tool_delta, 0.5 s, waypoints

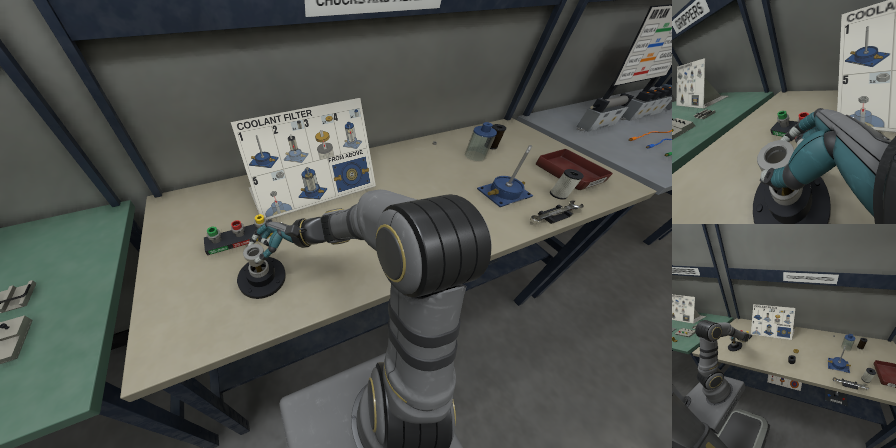R -191 500 404, -72 55 -42, -50 0 87, 27, tips 12 12 105, 12 64 105, 6 38 53. Base. Camera 608, 0 71 70, 100 0 0

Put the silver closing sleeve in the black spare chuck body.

R498500500500500500485t502526494i504476493m500500500 B500500500
